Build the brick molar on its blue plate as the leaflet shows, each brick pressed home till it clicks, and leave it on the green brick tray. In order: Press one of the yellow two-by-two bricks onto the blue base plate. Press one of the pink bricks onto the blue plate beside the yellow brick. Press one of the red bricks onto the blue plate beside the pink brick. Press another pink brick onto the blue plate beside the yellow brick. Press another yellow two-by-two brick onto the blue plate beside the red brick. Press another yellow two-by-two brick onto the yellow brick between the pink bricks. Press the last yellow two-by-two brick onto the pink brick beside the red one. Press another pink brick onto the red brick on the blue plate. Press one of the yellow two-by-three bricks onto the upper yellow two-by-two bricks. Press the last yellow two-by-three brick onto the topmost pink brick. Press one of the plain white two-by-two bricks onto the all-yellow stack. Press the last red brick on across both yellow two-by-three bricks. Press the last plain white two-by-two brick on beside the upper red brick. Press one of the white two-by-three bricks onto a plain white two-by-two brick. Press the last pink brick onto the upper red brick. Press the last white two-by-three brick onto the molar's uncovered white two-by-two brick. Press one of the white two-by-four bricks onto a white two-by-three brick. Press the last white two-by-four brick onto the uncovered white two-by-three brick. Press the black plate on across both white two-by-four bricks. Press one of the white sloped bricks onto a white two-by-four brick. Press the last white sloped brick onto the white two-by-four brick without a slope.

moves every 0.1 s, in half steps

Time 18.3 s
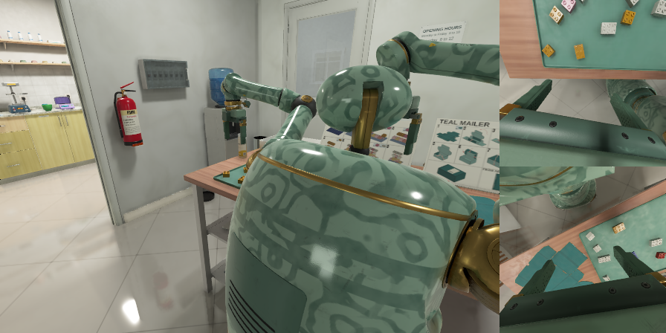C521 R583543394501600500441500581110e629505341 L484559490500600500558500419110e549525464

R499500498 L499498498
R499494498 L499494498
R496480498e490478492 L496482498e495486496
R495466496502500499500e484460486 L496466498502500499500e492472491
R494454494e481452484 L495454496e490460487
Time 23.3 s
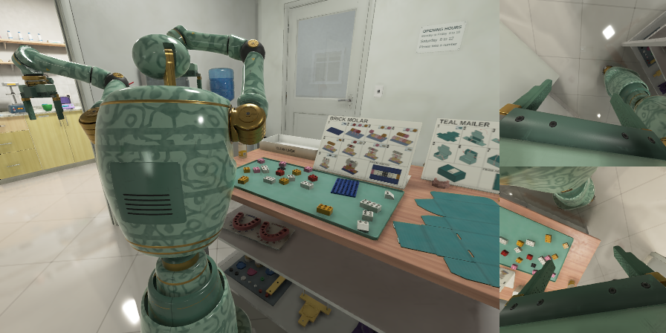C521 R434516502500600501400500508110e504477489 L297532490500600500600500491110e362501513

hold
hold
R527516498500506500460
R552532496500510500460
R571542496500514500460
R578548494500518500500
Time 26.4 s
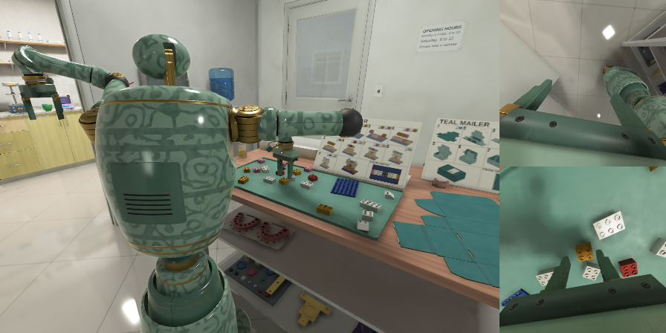C521 R538602496500600500440500580049e577533437 L297532490500600500600500491110e361501513

hold
R500498500
hold
R500496500
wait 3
R497518502501498502500
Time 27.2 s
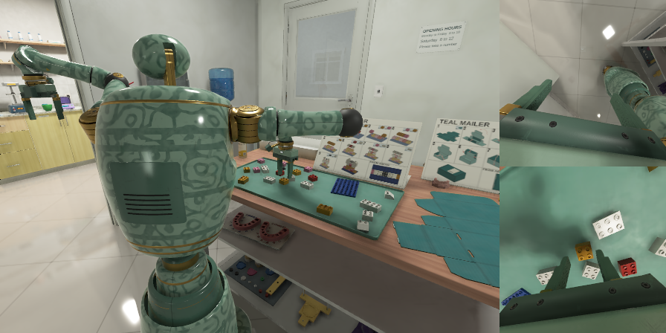C521 R538602496500600500440500580049e577533437 L297532490500600500600500491110e361501513

R495534503
R497530502
R500520500
R500510500
hold
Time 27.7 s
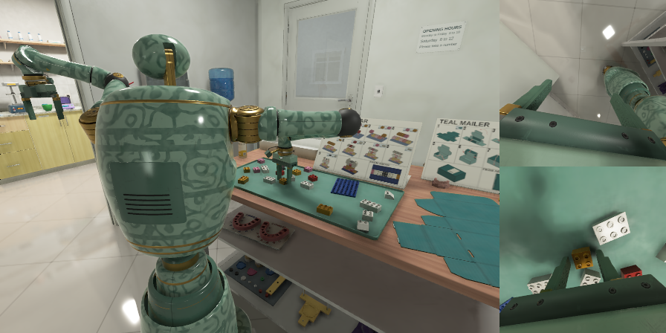C521 R537609497500600500439500579049e577534439 L297532490500600500600500491110e361501513

hold
R501498497500500500460
R501498497500500500460
R500500500500500500461
hold
R500496500
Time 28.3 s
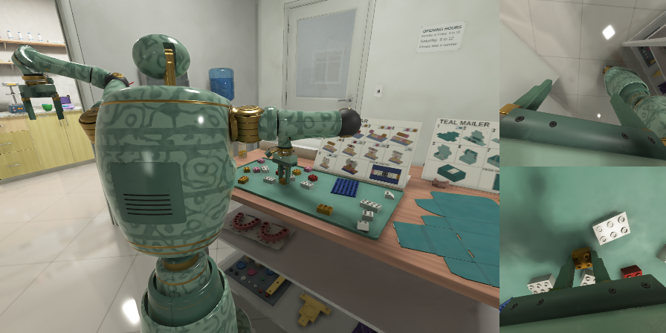C521 R537609497500600500439500579030e577534439 L297532490500600500600500491110e361501513

R500478500
R500460500500502500500
R503464498500510500500
R510476496500522500500
R520484497500530500500
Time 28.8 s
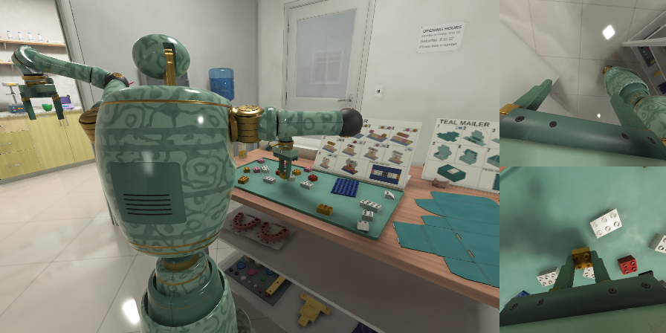C521 R538602497500600500444499583030e577533436 L297532490500600500600500491110e361501513

R527488498500534500500
R530494495499536498500
R532496494499536498500
R535498495500536500500
R535498495500538500500
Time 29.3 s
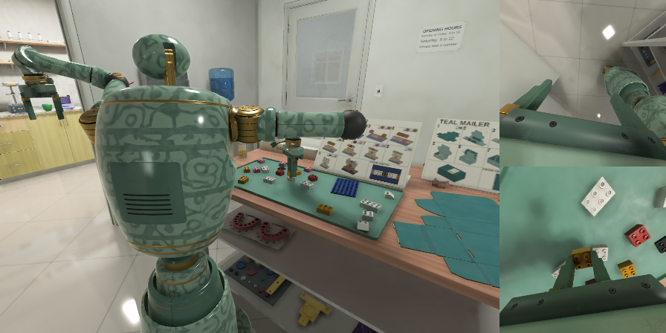C521 R546600496500600500474500596030e577534430 L297532490500600500600500491110e361501513

R534498493500536500500
R535498495499536498500e496510479
R535500495499536498500e496512482
R535500495502536499500
R532498494502536499500
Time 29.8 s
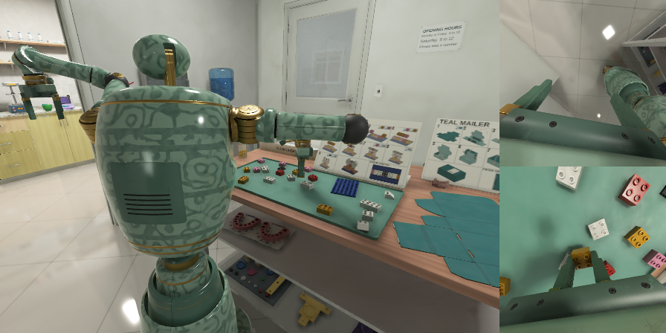C521 R555599495500600500509500600030e577536425 L297532490500600500600500491110e361501513

R534498493499536498500
R533498496499536498500
R533498496500536500500
R534498493500536500500
R534498493500536500500
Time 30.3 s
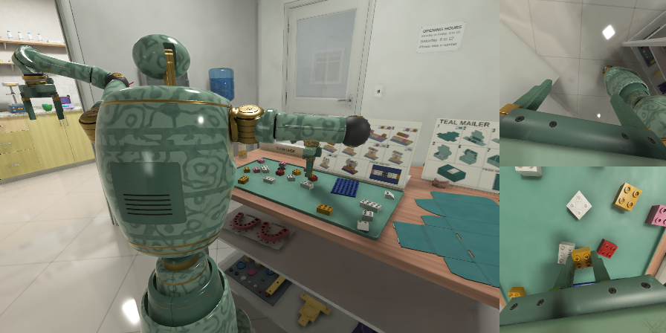C521 R566599493500600500546500589030e576537421 L297532490500600500600500491110e361501513

R535498495500536500500
R533498496499536498500e497506492
R534500493499536498500e497510492
R535500495502536499500
R535500495502536499500
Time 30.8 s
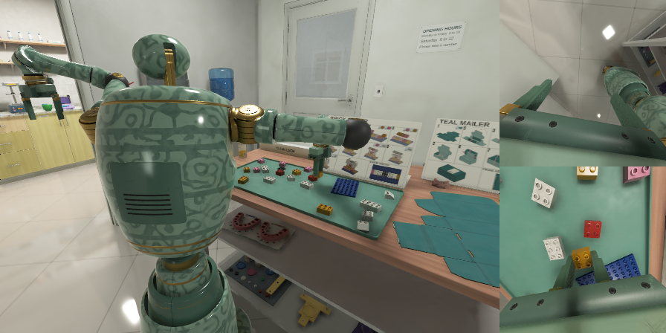C521 R575599492500600500574500567030e576538419 L297532490500600500600500491110e361501513

R532500494499536498500
R533500496499536498500
R535500495500536500500
R534500493500536500500
R534500493500536500500
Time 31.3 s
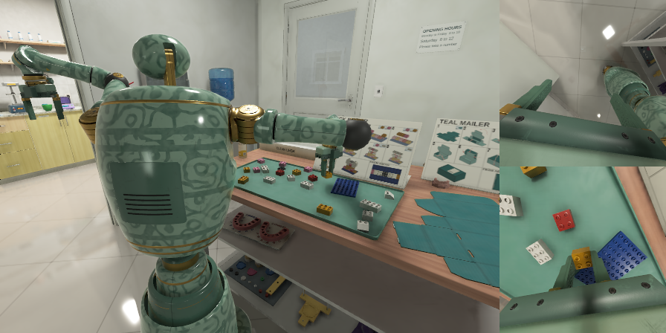C521 R584599491499600500591500540030e576538418 L297532490500600500600500491110e361501513

R533500496499534498500
R533500496501536497500e498508501
R533502496502536499500
R535502495500536500500
R534500493499536498500
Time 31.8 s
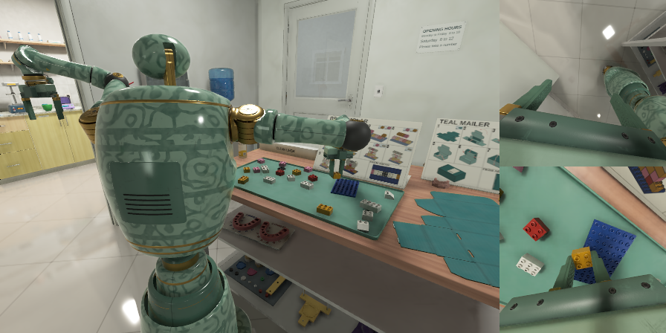C521 R594600489500600500600500503030e576539419 L297532490500600500600500491110e361501513

R532500494499536498500
R535502495500536500500
R533504496500536500500
R530506495499536498500
R525506494501536497500
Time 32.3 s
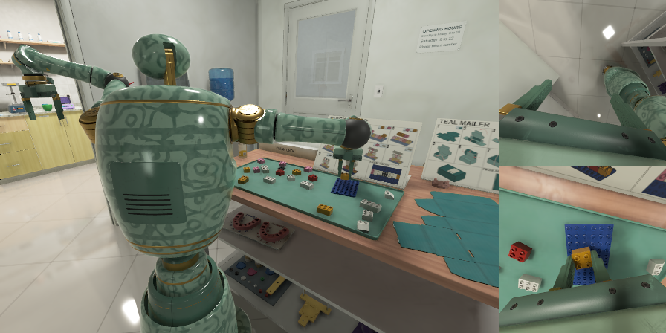C521 R603601488500600500595500468030e576538421 L298532490500600500600500491110e361501513

R517508497502532499500
R511510498500526500500e500508507
R504510500500514500500
R500510500
R499506498
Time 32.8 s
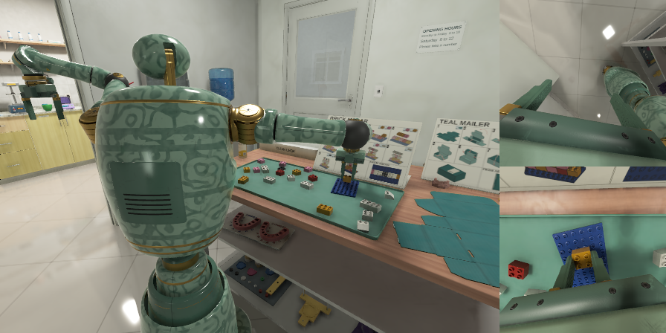C521 R606604488500600500587500451030e576539422 L298532490500600500600500491110e361501513

R500500500500500500500
R500500500
hold
hold
R500502500502500499500
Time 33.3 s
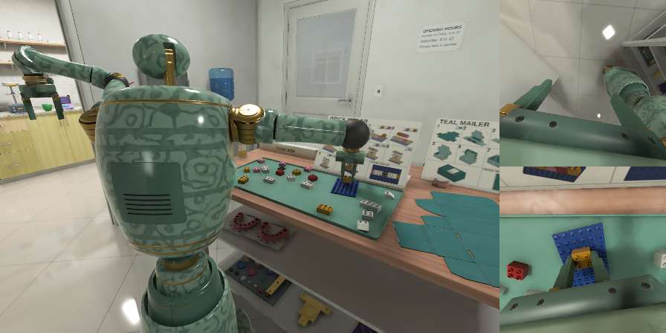C521 R606604488500600500587500451030e576539422 L297532490500600500600500491110e361501513

R499506503502500496500
R499510503
R500512500
R502518499
R502522499
